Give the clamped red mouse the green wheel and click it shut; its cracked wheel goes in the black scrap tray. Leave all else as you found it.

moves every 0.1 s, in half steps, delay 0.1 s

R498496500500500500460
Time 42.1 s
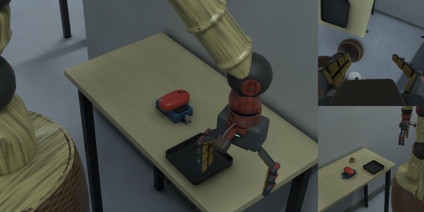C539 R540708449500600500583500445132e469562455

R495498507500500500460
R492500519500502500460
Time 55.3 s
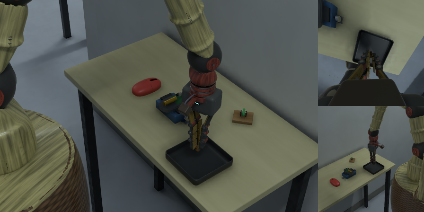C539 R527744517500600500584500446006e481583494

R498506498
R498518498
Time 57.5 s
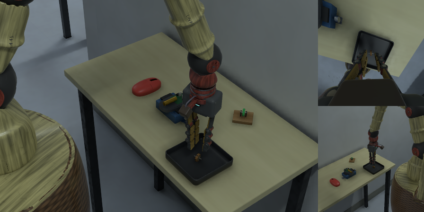C539 R528741518501600501585500447026e480581494

R551476566498484502500
R558492575500482500500
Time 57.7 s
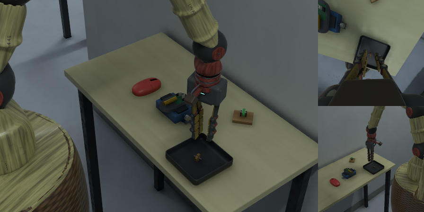C539 R535737526500600500588500452026e481583497

R560498577502482500500
R560494577502480500500
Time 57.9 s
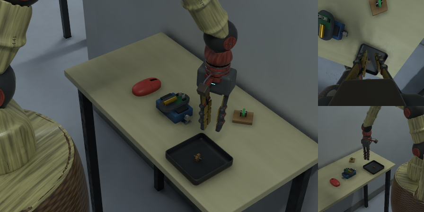C539 R540737533500600500590500457026e484587501

R558494575502480498500
R558496575502482498500
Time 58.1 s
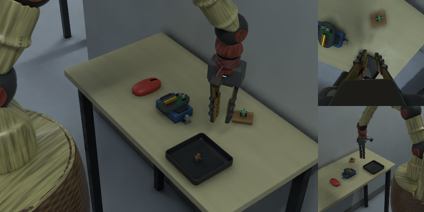C539 R547737541499600500593501464026e487592505

R558498575502482498500
R556502573502482498500
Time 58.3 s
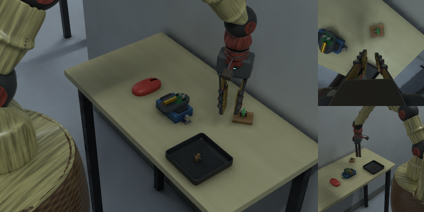C539 R554737549499600500596501470026e490597509

R544514559502486498500
R531528540502490500500
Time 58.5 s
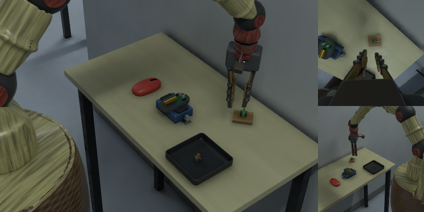C539 R560738557500600500597500477026e493603513

R515530520
R505524507
